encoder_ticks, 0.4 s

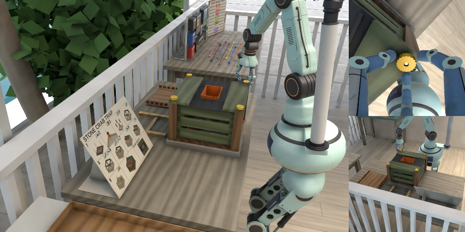R joints 53 13 122 8 42 111, 230 -313 276, -1 0 -100, -98 -18 1, 42, tips 0 -29 147, 24 14 146, -26 14 146. Torso joints 287. Base. Camera 164 1430 951, 23 -85 -47, -96 -27 3
2648,2190,3432,2139,2527,3314,42,0,-29,147,24,14,146,-26,14,146,287,0,0,2048

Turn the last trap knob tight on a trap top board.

2650,2189,3434,2143,2524,2694,44,0,-30,147,26,15,147,-27,15,146,287,0,0,2048
